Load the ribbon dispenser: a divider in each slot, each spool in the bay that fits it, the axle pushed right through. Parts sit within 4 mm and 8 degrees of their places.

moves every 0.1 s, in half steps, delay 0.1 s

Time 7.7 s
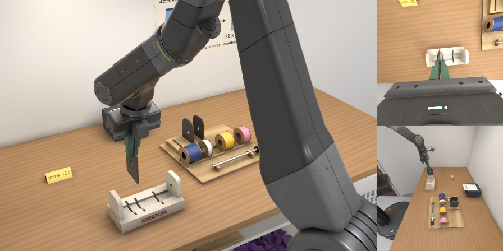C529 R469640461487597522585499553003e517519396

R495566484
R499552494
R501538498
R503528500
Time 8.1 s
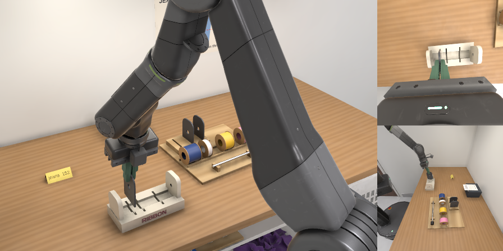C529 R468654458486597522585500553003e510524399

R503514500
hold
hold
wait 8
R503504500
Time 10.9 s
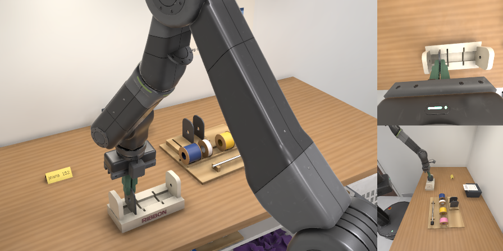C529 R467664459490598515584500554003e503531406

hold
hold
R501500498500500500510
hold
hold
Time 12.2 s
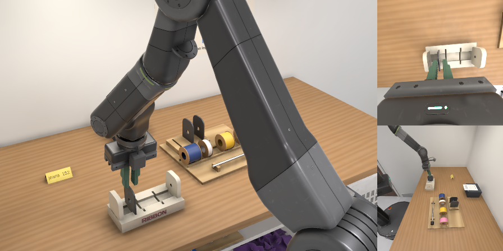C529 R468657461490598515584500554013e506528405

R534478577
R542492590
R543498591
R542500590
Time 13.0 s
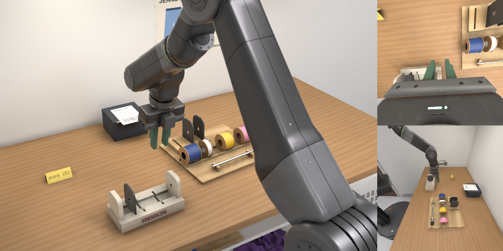C529 R484653499490599514584500554024e515535423

R540498589
R540498589502500501500
R540500589
R541502587
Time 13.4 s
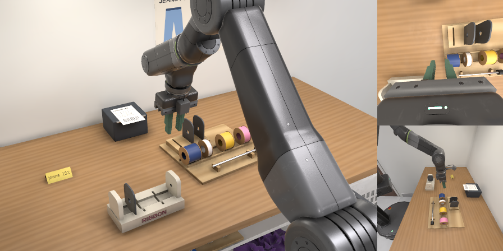C529 R493654520490598514583500555024e519543435

R540502586
R535504575
R529506560
R520506540
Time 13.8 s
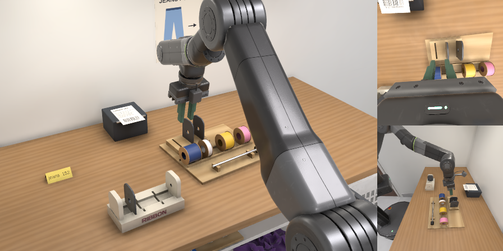C529 R500655536490599514583500555024e522555447

R510506523
R505502509
hold
hold
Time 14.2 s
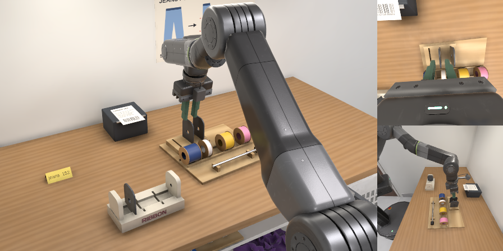C529 R503656543490598514584500555024e524560451

hold
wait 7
R498506499500498500500
R497514500
R498522503500498500500
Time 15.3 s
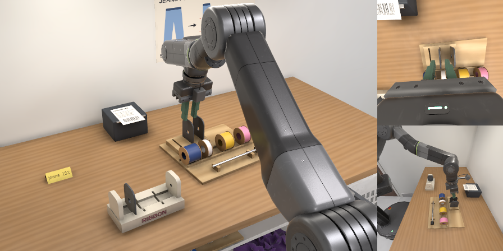C529 R502657543490598514583500556024e524561451

R498526503
R499522502
R498516499
hold
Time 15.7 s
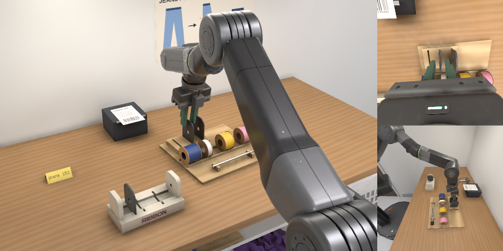C529 R502663544490598514583500556024e523564453

R501500498
R502498497500500500476
hold
hold
hold
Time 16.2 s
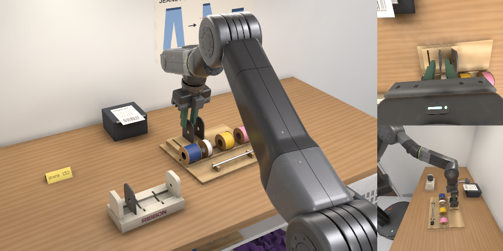C529 R502664544490599514583500556024e523565453

hold
hold
hold
hold
R501482498
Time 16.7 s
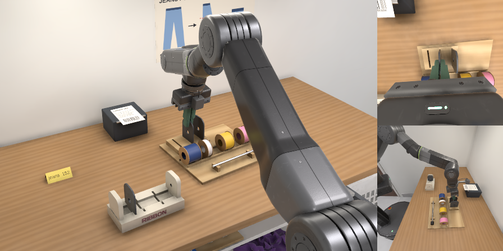C529 R502664544490599514583500556003e522565453

R501466498
R501446498
R501430496
R497412488502500501500
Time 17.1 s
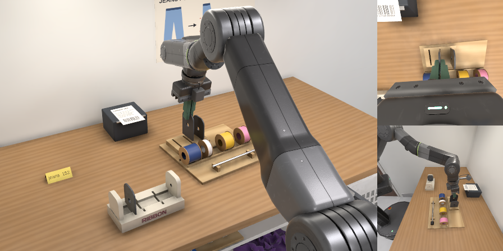C529 R502655544490599514583500556003e523562452

R491406473
R481422445502500501500
R472448418
R466470403502500501500
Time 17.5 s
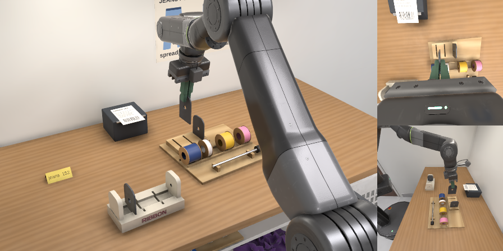C529 R499638535489598516583500556003e524549443

R464486399502502501500
R464496399502502501500
R465498398502500501500
R465496398502500501500
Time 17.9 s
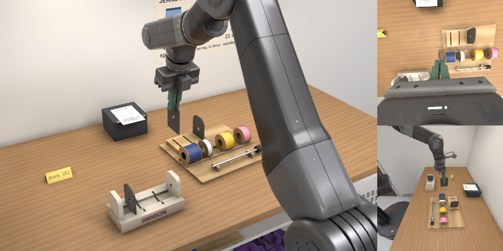C529 R491635514489598517583500555003e523534428

R464496396502500501500
R464498396502500501500
R464498396502500501500
R465498398500500503500
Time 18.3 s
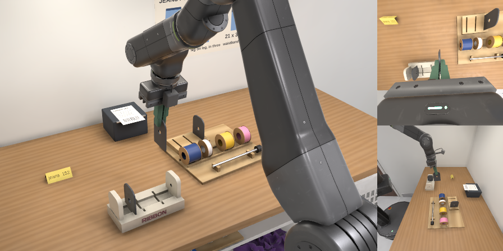C529 R484635494488597519583500555003e522525413

R465502398500500503500
R466512400502500501500
R468526407502500501500
R477550432502502501500
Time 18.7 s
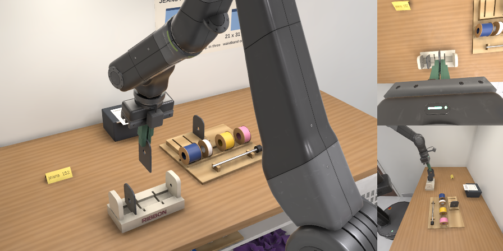C529 R475637469487597521583500555003e521519400

R486570459502502501500
R493570482
R499556494
R502540497
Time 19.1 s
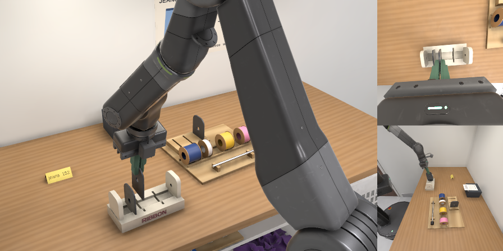C529 R472651461487597521584499554003e513522400

R503526500
R503514500
R501504498
hold
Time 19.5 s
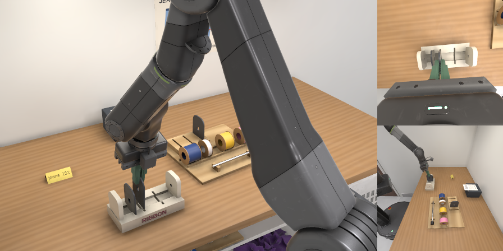C529 R472657461486597521584500554003e510525403

hold
hold
hold
R503498500
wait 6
R501502498
